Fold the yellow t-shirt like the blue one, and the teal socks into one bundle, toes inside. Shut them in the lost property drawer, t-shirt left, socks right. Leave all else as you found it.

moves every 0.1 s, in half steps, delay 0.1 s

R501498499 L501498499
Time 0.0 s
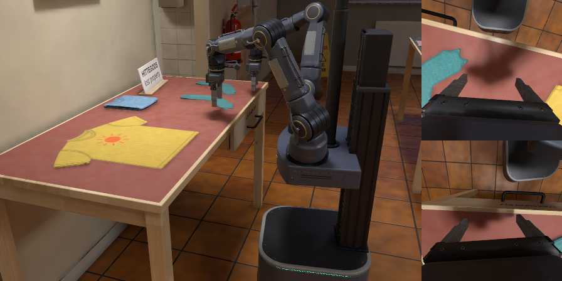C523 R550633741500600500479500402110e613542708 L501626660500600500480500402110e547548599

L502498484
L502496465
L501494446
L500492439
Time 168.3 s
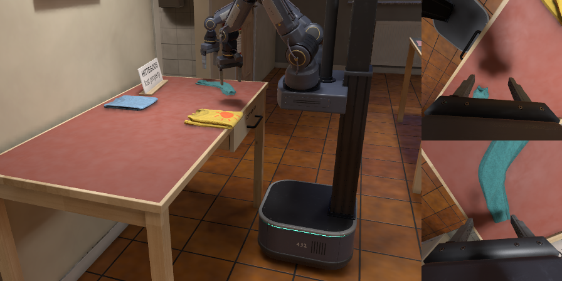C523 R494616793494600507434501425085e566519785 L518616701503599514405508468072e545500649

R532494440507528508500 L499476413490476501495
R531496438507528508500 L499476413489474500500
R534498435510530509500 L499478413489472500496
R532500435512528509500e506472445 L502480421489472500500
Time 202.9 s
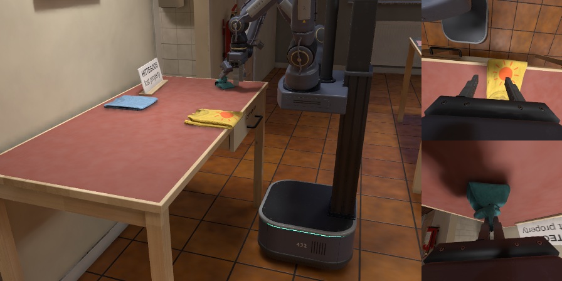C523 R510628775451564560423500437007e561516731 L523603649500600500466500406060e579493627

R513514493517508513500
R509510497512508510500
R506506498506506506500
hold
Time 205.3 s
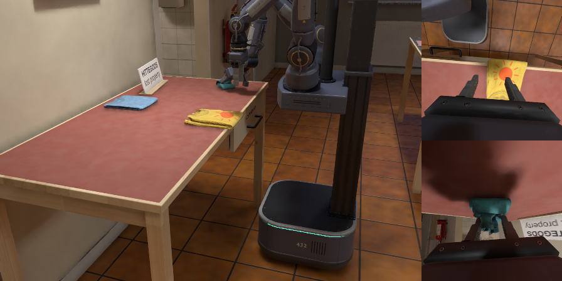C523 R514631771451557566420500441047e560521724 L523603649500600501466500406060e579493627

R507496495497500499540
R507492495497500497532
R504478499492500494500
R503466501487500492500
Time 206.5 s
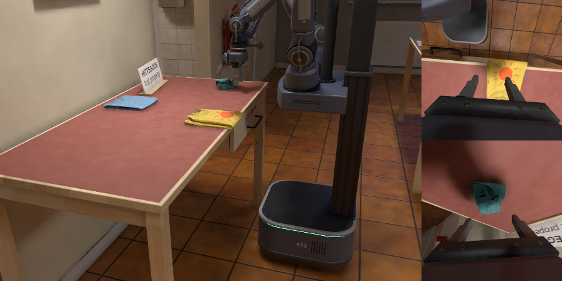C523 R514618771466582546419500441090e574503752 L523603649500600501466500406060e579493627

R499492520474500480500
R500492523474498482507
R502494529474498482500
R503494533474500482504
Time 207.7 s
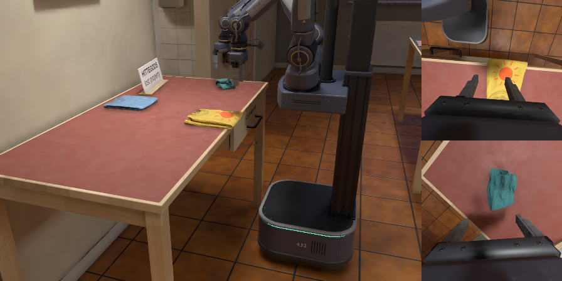C523 R513615791499600500419500441108e578512790 L523603649500600500466500406060e579493627

hold
R502500499500500500500
R503500497500500500485
R507500483
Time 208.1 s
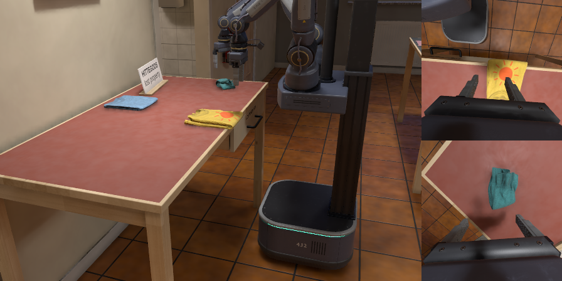C523 R513616791500600500419500441108e578512790 L523603649500600500466500406060e579493627

R511500464500502500462
R512502451
R512504445500502500460
R513510447500504500460
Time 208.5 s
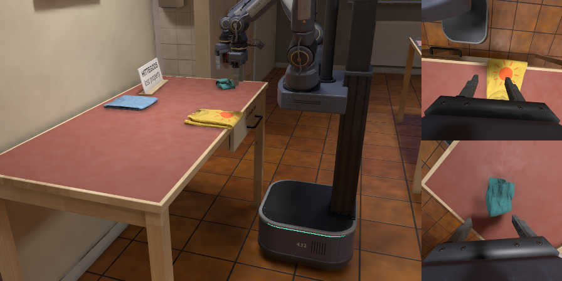C523 R516617780500600500419500442069e578510786 L523603649500600500466500406060e579493627

R513514448500504500460
R511518454500502500463
R509520461500502500470
R508526468
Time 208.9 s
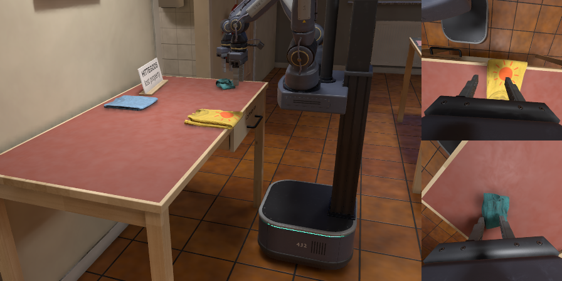C523 R517620772500600500417500444019e575510782 L523603649500600500466500406060e579493627

R505528477
R504518488
R503506497
hold
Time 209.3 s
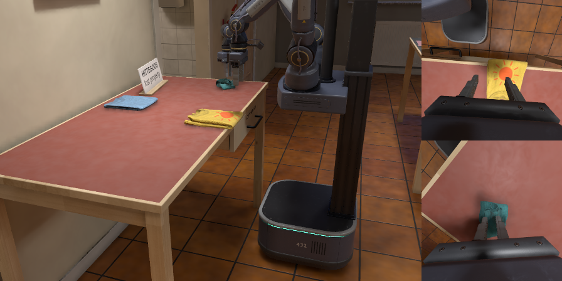C523 R518624769500600500417500444018e573511781 L523603649500600500466500406060e579493627

hold
R501504502
R499508503
R499512503
R499516503
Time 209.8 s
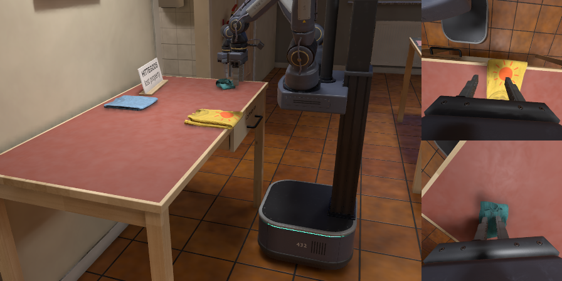C523 R517626769500600500417500444018e572512781 L523603649500600500466500406060e579493627

R501518502
R501518502
R503518501
R502518499500500500504
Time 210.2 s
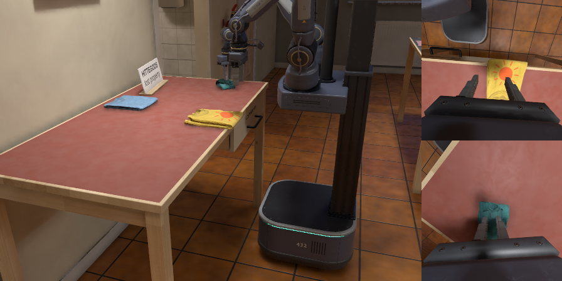C523 R517630770500600500417500444018e569514781 L523603649500600500466500406060e579493627

R505518496
R505518496501500502508
R507516495
R507516495500500500512
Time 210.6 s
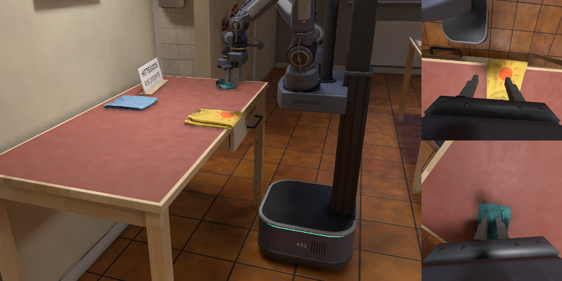C523 R518634769500600500417500444022e567516780 L523603649500600500466500406060e579493627

R504514494
R503510497
R503504497
R504502499
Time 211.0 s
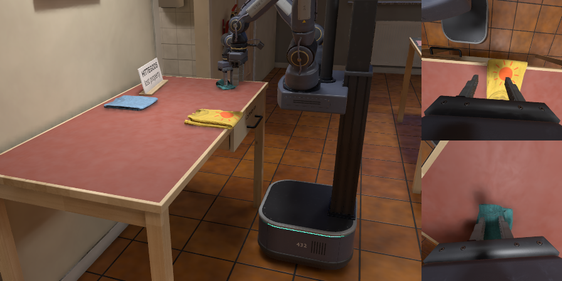C523 R518636768500600500417500444030e566517780 L523603649500600500466500406060e579493627

hold
hold
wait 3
R510500492500494500500
R518500485500486500500
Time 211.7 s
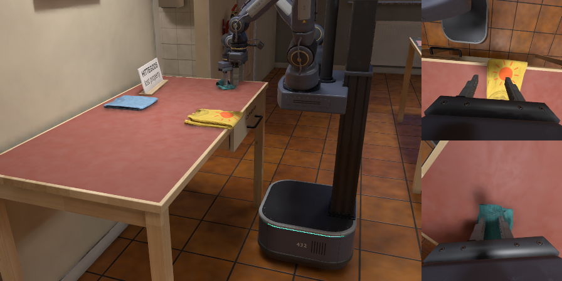C523 R519637768500600500418500443030e566517780 L523603649500600500466500406060e579493627

R526500478500482500500
R529500475500480500500e507494502
R532500476500478500500e507492502
R534500477500476500500
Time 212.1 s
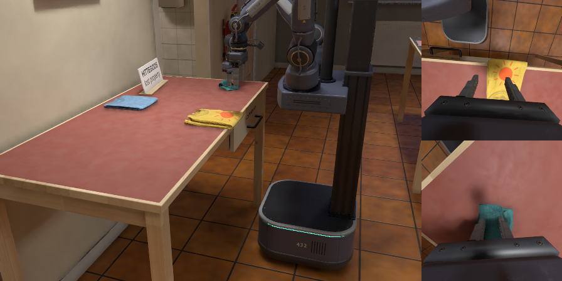C523 R525636762500600500429500430030e568515779 L523603649500600500466500406060e579493627

R537500474500474500500
R540500475500474500500
R543500476500474500500
R543500478499474498500
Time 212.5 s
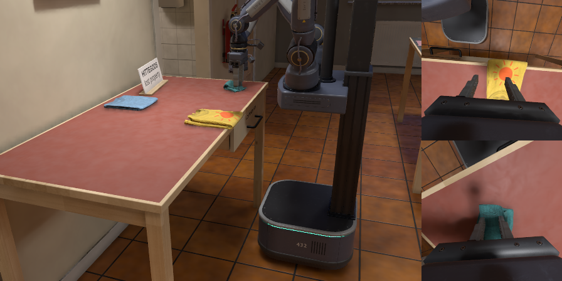C523 R532637758499600500442500419030e570512777 L523603649500600500466500406060e579493627

R542500481499476498500
R538500482500478500500
R539500484500478500500
R538500487500480500500
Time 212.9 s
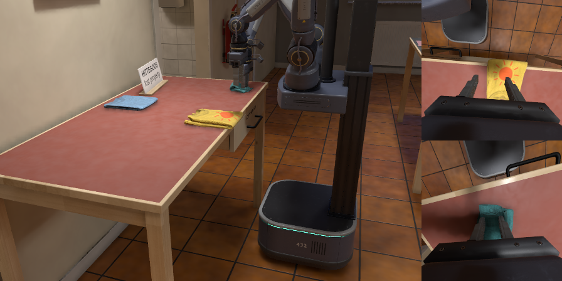C523 R540637754500600500457500410030e572510776 L523603649500600500466500406060e579493627

R532500489500482500500
R526500491500486500500
R517500494499492498500
hold
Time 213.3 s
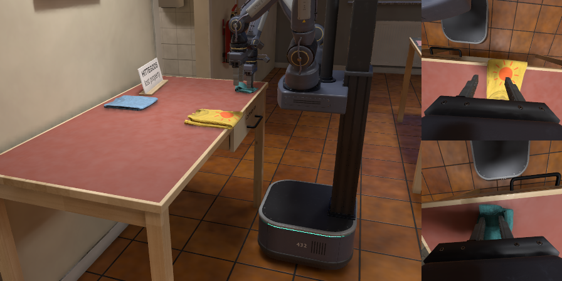C523 R545636752500600500466500406030e573508775 L523603649500600500466500406060e579493627

hold
R503484501
R503466501
R502450506
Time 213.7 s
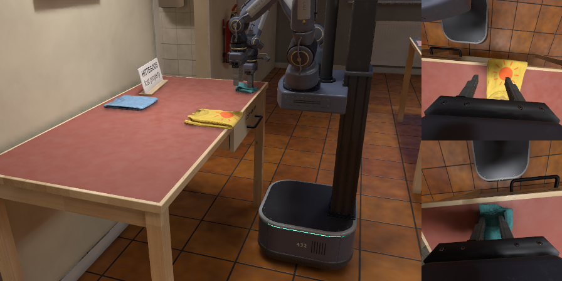C523 R546633752500600500466500406030e576507776 L523603649500600500466500406060e579493627

R500442513500498500504
R497438522
R496438531500500500511
R496438544
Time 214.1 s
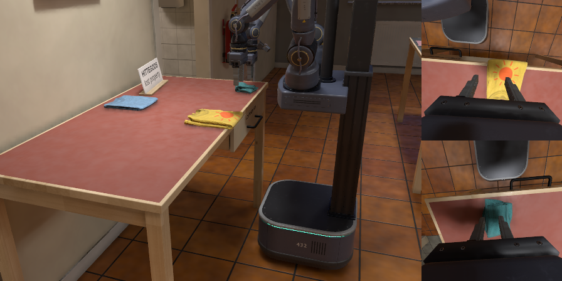C523 R545621756500600500467500406030e588501780 L523603649500600500466500406060e579493627

R497438556500500500519
R494444568
R491450577500500500506
R492458586
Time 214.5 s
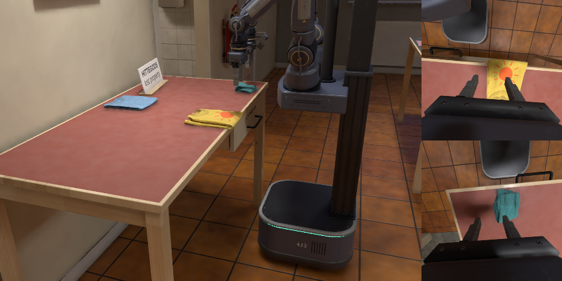C523 R543609770500600500467500406055e600498785 L523603649500600500466500406060e579493627

R493464587500500500505
R493474583
R494484572
R497492546
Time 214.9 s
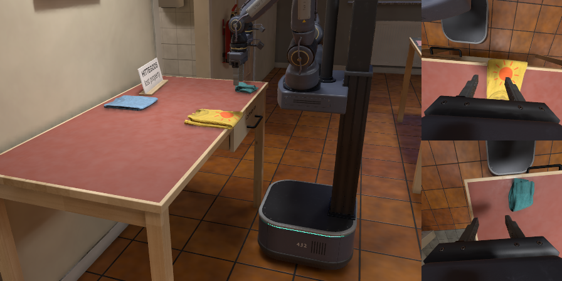C523 R541603788500600499467500406060e605499787 L523603649500600500466500406060e579493627

hold
hold
hold
hold
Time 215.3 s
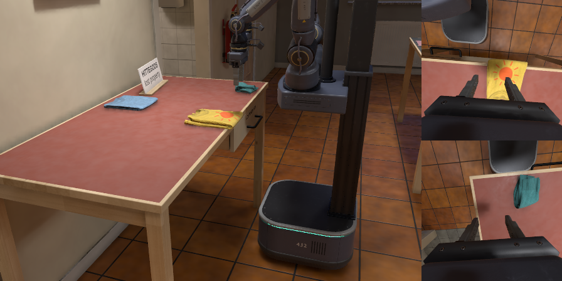C523 R542603789500600500467500406060e605499788 L523603649500600500466500406060e579493627

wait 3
E494500
E476500
E447499
E415499
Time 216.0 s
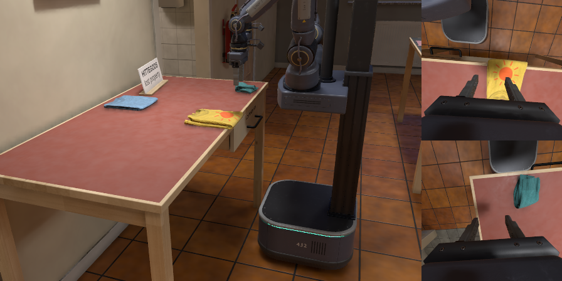C523 R542603789500600500467500406060e605499788 L523603649500600500466500406060e579493627

E385498
E361498
E344498
E336498
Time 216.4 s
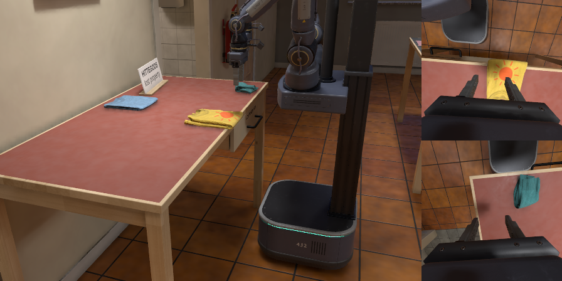C523 R542603789500600500467500406060e605499788 L523603649500600500466500406060e579493627

E340498
E352499
E372499
E400499
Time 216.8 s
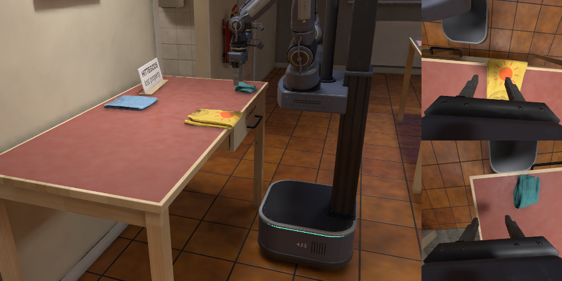C523 R542603789500600500467500406060e605499788 L523603649500600500466500406060e579493627

E434499
hold
hold
hold
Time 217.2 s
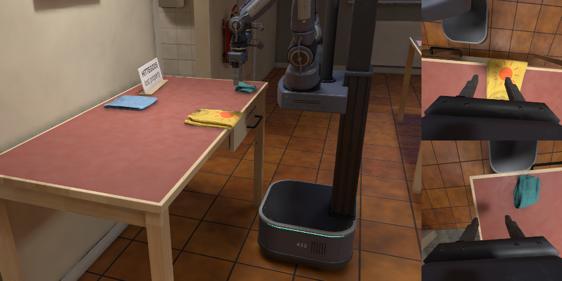C523 R542603789500600500467500406060e605499788 L523603649500600500466500406060e579493627

hold
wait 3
E503500
E515501
E535502
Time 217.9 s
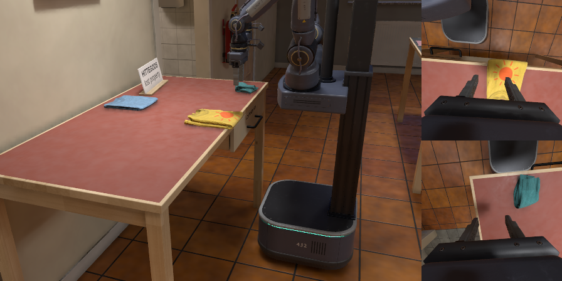C523 R542603789500600500467500406060e605499788 L523603649500600500466500406060e579493627

E558503
E581503
E603504
E624505
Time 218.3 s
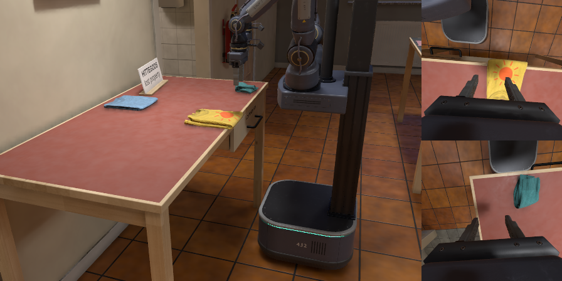C523 R542603789500600500467500406060e605499788 L523603649500600500466500406060e579493627

E642506
E658506
E672507
E681507
